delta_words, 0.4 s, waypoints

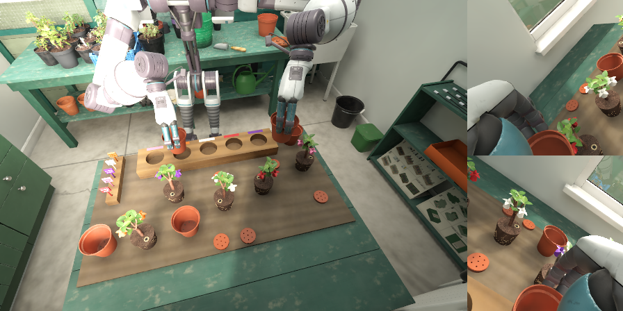R -230 564 574, 0 100 -1, 22 -1 -98, 84, tips 22 0 154, 30 104 155, 6 104 155. L 153 442 530, 1 100 0, 20 0 98, 83, tips 22 -6 153, 30 -109 155, 6 -110 154. Base. Camera 733, -1 76 64, 100 1 0

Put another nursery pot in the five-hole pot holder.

R right 6 down 16 away 10 cw 1 close 15t500507501i500495500m500498500 L left 40 down 40 away 90 cw 3 close 14t500493500i500504500m500503500 B500500499
